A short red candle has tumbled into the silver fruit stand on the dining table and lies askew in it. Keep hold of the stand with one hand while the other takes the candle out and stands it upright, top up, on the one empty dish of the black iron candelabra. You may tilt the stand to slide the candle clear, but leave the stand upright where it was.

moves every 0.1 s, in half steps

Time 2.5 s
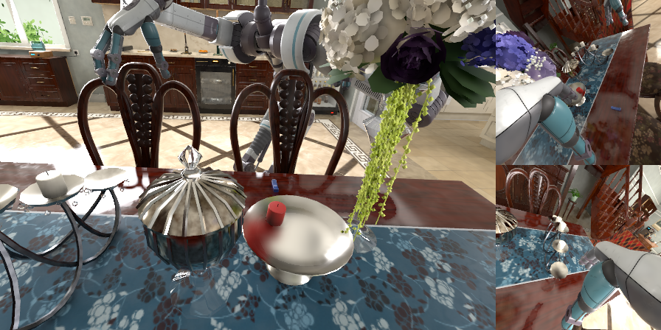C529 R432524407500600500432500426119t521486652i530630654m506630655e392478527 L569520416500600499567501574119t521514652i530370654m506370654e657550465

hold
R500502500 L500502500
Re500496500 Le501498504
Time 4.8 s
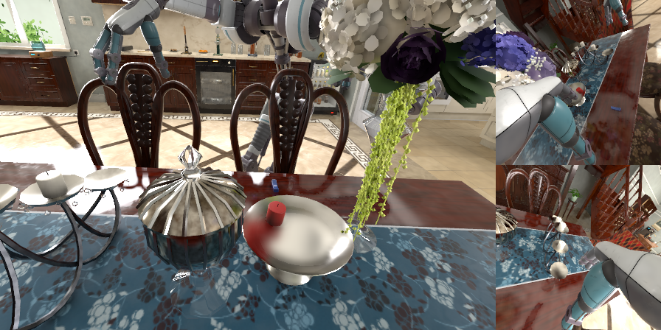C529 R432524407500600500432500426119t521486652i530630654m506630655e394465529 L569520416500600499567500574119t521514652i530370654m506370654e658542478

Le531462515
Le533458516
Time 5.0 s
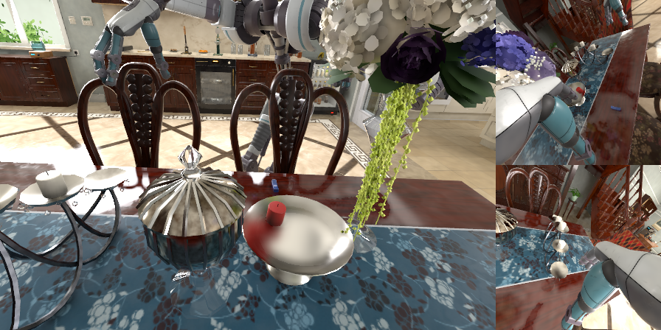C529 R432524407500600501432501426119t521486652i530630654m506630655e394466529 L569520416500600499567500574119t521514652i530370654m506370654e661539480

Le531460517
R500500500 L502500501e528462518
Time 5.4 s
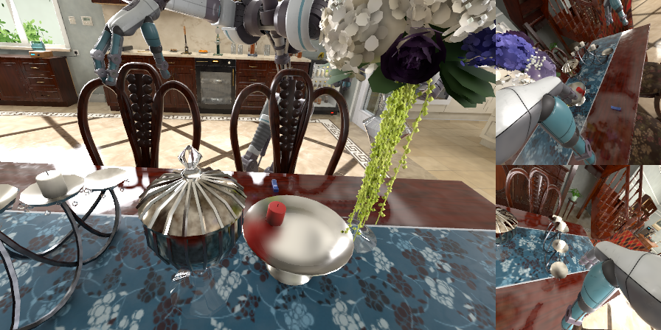C529 R432524407500600500432500426119t521486652i530630654m506630655e394466529 L569520416500600499567500574119t521514652i530370654m506370654e667530483

Le525458515
Le523460515
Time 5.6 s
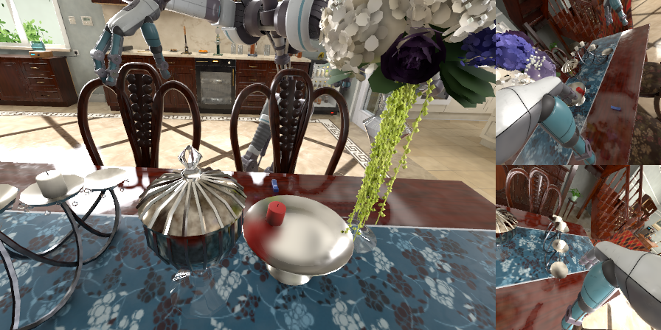C529 R432524407500600500432500426119t521486652i530630654m506630655e394466529 L568520416500600499568500574119t521514652i530370654m506370654e670526485

Le521460514
Le519462514
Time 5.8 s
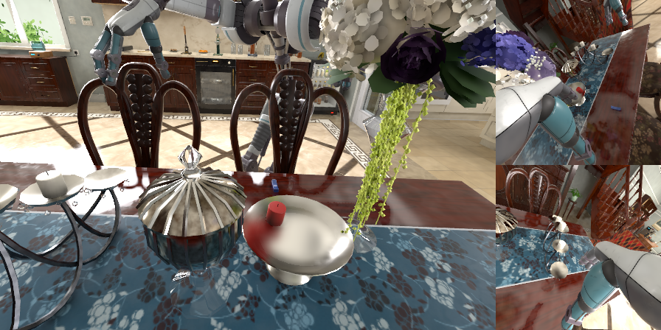C529 R432524407500600500432500426119t521486652i530630654m506630655e394466529 L568520416500600499568500574119t521514652i530370654m506370654e672522486

Le519460514
Le520458516
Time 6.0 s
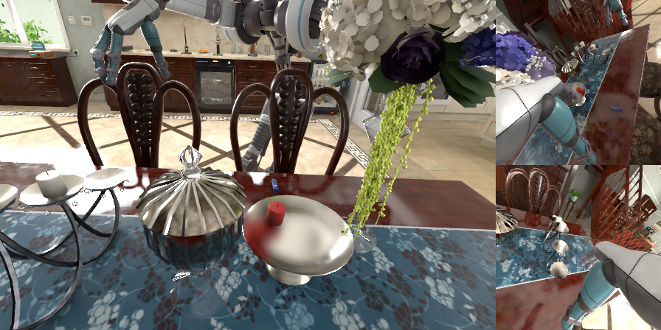C529 R432524407500600500432500426119t521486652i530630654m506630655e394465529 L568520416500600499568500574119t521514652i530370654m506370654e674518487

Le518460516
Le515460513
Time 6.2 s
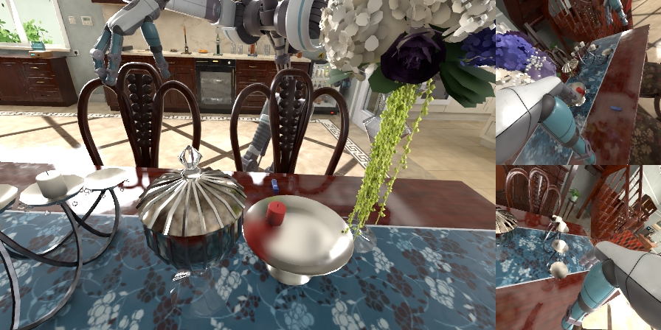C529 R432524407500600500432500426119t521486652i530630654m506630655e394465529 L568520416500600499568500574119t521514652i530370654m506370654e676513489

L502500501e513460512
Le511470512
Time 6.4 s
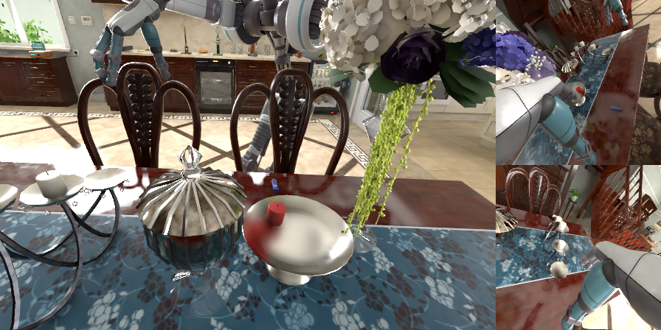C529 R432524407500600500432500426119t521486652i530630654m506630655e394466529 L569520416500600499568500574119t521514652i530370654m506370654e677509490

hold
hold
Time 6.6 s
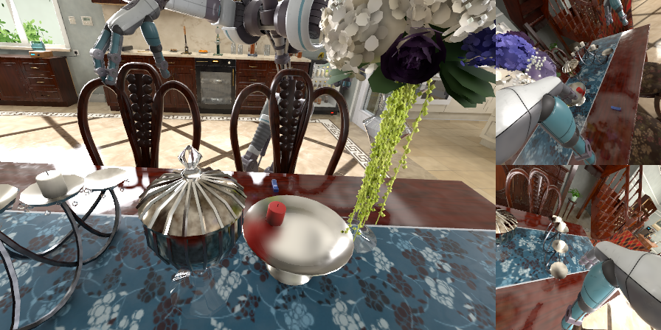C529 R432524407500600500432500426119t521486652i530630654m506630655e394465529 L568520417500600499568500574119t521514652i530370654m506370654e678507491

hold
hold
hold
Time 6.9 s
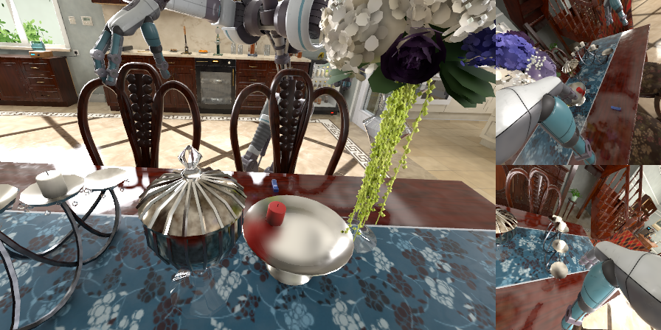C529 R432524407500600500432500426119t521486652i530630654m506630655e394465529 L569520416500600499568500574119t521514652i530370654m506370654e678508491

R519508491500492500500t500503501i500497501m500497500 L482520497t500497501i500503501m500503500
R542518483501484498500t500506501i500494501m500493500 L460542493498500501500t500494501i500506501m500507500
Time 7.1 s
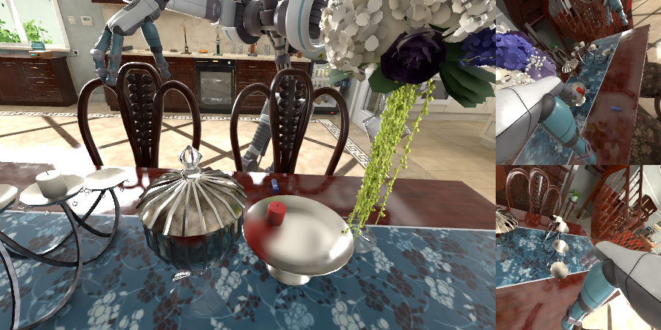C529 R433524407500600500434500425119t521487652i530629654m506630654e394466528 L567521416500600499568501574119t521513652i530371654m506370654e678507490

R566530473503476497500t500509501i500491501m500490500 L441568489t500491501i500509501m500510500
R576534466503472497500t500510500i500490500m500489500 L429580486495500503500t500490500i500510500m500511500
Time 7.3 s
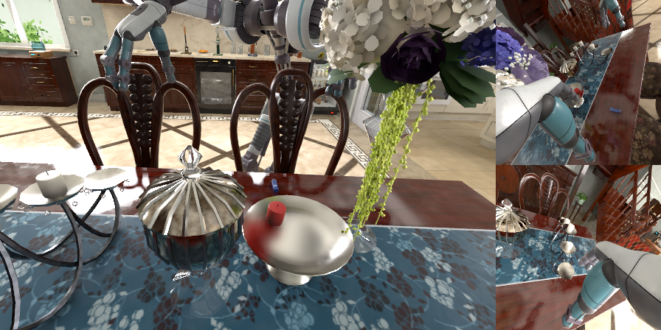C529 R440527404501600501440502420110t521493653i530623655m506624654e396467525 L562527415500600498568501574110t522507653i530377655m506376654e677506487

R584538461501468496500t500510500i500490500m500489500 L424586481495500503500t500490500i500510500m500511500e487472451
R585536464501468496500t500511500i500490500m500489500 L429586473493500504500t500489500i500510500m500511500
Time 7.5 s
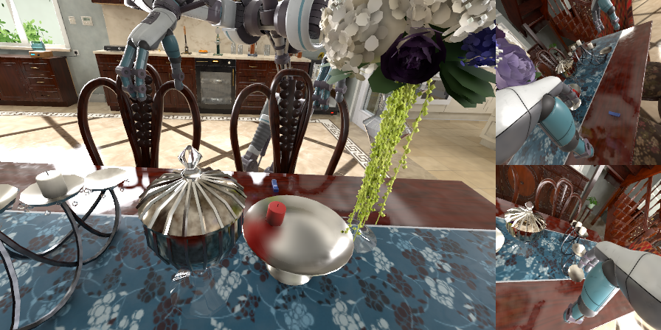C529 R448531400502600503449503414097t522499653i530616655m506617654e399470521 L554536413499600497568503574097t522501653i530384655m506383654e675504482

R583536465501468496500t500511500i500490500m500489500 L441578467488496507500t500489500i500510500m500511500
R583536465501468496500t500506500i500496500m500495500 L453568460482490512500t500488500i500511500m500511500
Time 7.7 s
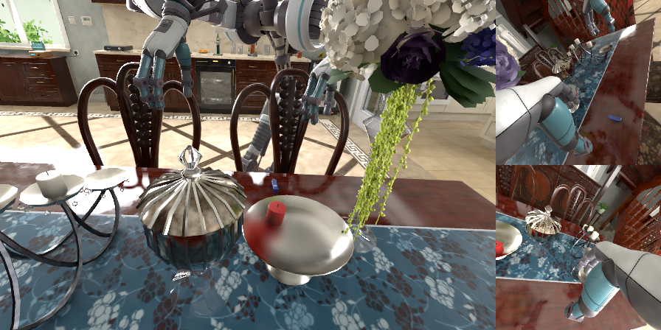C529 R457534397503600504459504409084t522506653i530610655m506610654e403473517 L548544410498600494567506574083t522494653i530390655m506390654e673501476

R585538466501468496500t500505500i500496500m500496500 L467558455475484516500t500489500i500511500m500511500
R585538466501468496500i500499500m500499500 L476550452470480518500t500489500i500511500m500511500
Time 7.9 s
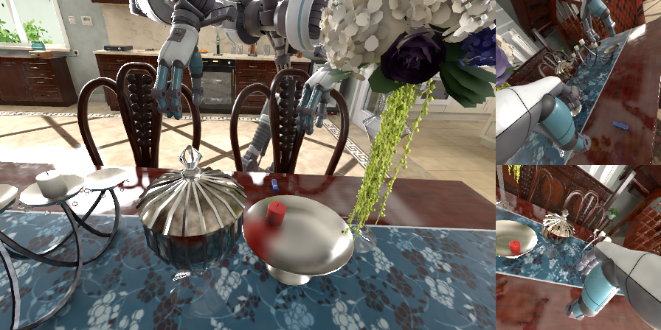C529 R465538393503600505470506405079t522508653i530608655m506607654e407476513 L544551405494599487562514577069t522487653i530397655m506397654e672502474

R583542465501468496500t500510500i500494500m500496500 L481546449467478520500t500491500i500505500m500505500
R579544464501468496500t500501500i500499500m500499500 L485544444467478520500t500498500i500505500m500505500e490526491
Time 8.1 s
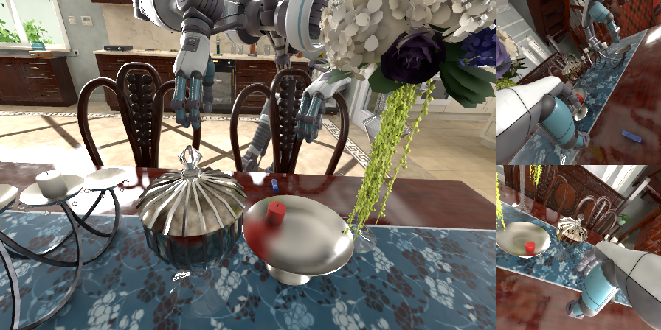C529 R472541391504600506478507403076t522510653i530607655m506607654e411479508 L542554401490597478557523579060t522483653i530402655m506402655e671504473

R578550466501470496500t500504500i500497500m500498500 L486544440467480520500t500498500e485528485
R576554466501472496500t500496500i500501500m500501500 L486544438467480520500m500501500e481534480
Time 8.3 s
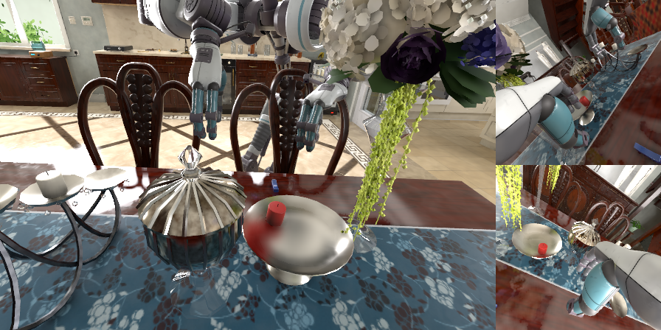C529 R480546387504600507490508401071t522514653i530604655m506605655e416483504 L540558394486593467549535580056t522480653i530404655m506404654e670506472

R576554467499472496500 L487544436467480520500t500491499i500507499m500503499e472542473
R573554469499472496500 L486544438468478518500t500499500i500501500m500501500e469524456
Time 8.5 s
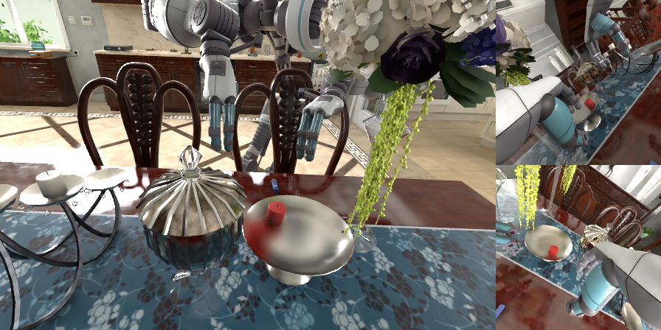C529 R490553383504600509502508400073t521512653i530605655m506605654e422487500 L539564386482587454538549578052t522478653i530407655m506405654e667510469

R566548473501474496500 L487540444470480517500e463510446
R557542475501478498500 L487534451473484515500t500503500e459498440
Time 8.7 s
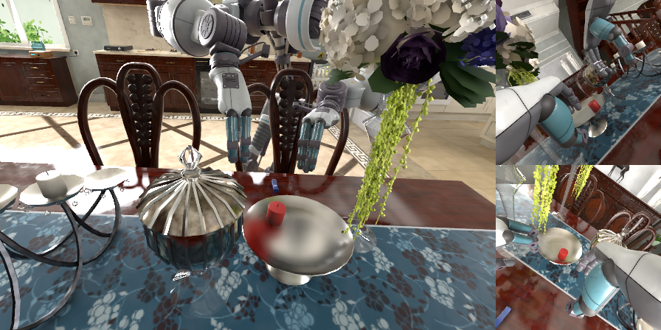C529 R495557381505599509510509401074t521511653i530605655m506606654e428491497 L538566381481582446532557576048t522476653i530408655m506406654e663511463

R543534481501484498500 L491528460478488512500e468524466
R533524486499488498500 L494520469485490508500e477548492
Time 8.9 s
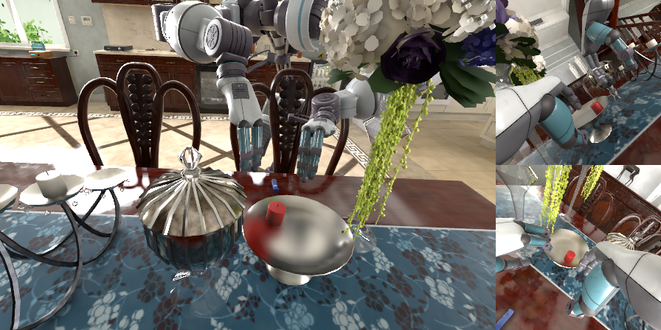C529 R501561378504599510517509402074t521511653i530605655m506606654e432494495 L536570376480576438525565572051t522478653i530406655m506406654e660512459

R519512493 L497514482492494506500e488546505
R509504498498496499500
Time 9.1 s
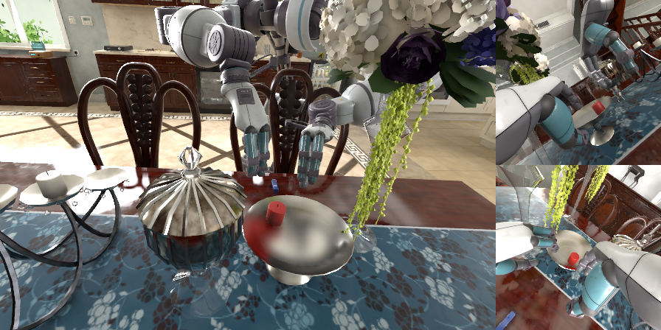C529 R504563377505599511521509403074t521511653i530605655m506606654e434496494 L536572372481572434520569570051t522478653i530406655m506406654e658517459

hold
R498500499500500500500
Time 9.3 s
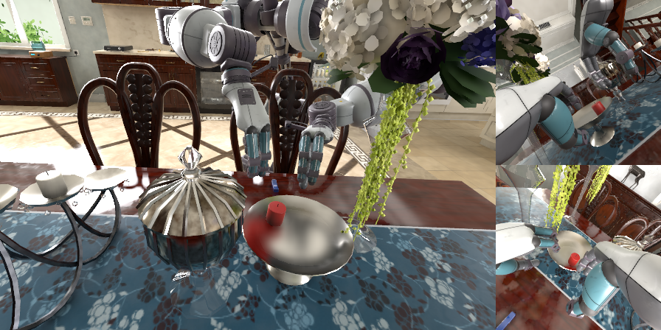C529 R504563377505599510522509403074t521511653i530605655m506606654e434496494 L536572372480572434520569569051t522478653i530406655m506406654e658518459

hold
Lt500499501i500502500m500501500
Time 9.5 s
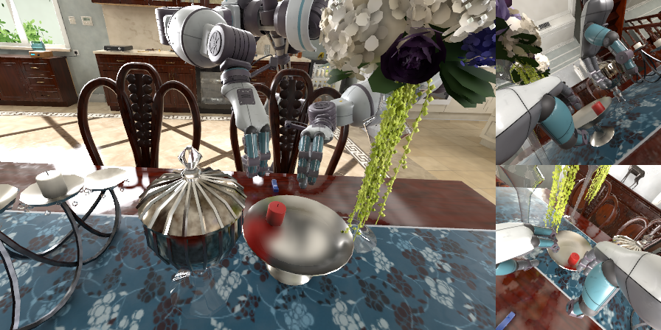C529 R504563377505599510522509403074t521511653i530605655m506606654e434496494 L536572372480572434520569569051t522478653i530406655m506406654e658518459

L496506491t500496501i500505500m500504500
L493514479t500495500i500506500m500505500
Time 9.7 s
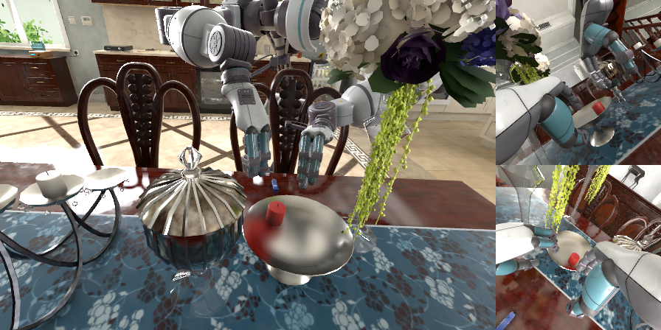C529 R504563377505599510522509403074t521511653i530605655m506606654e434496494 L536572372480572434520569569050t522478653i530407655m506407654e658518459

L492520471t500495500i500506500m500505500
L492524469t500495500i500506500m500505500
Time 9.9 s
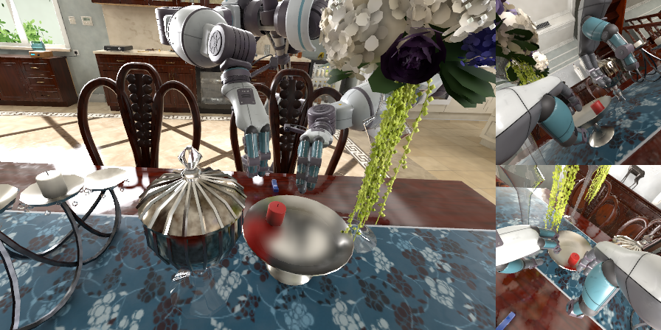C529 R504563377505599510521509403074t521511653i530605655m506606654e434496494 L535574369480572434520569569042t522474653i530412655m506411654e656522459

L492524471498500499500i500506500m500505500
L493524473t499496500i500506500m500505500
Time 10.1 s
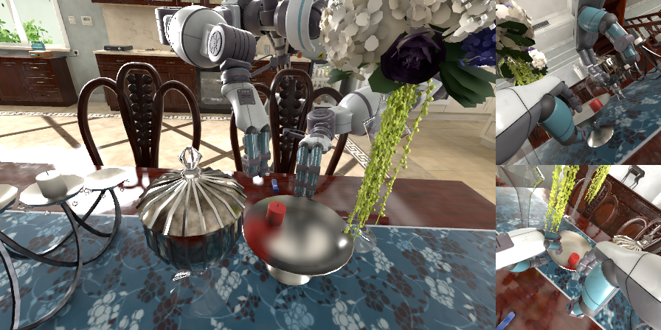C529 R504563377505599510521509403074t521511653i530605655m506606654e434496494 L534576366481572434520569569037t522472654i530415655m506413654e655526459

L493522479t499495500i500506500m500505500e486524498
L494518484t500495500i500506500m500505500
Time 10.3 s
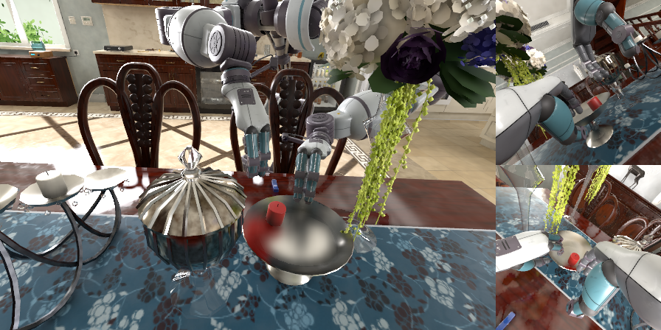C529 R504563377505599510521509403074t521511653i530605655m506606654e434496494 L534578363481572433520570569032t521470654i530419655m506416654e653529459

L496512491t500495500i500506500m500505500
Lt500495500i500506500m500505500
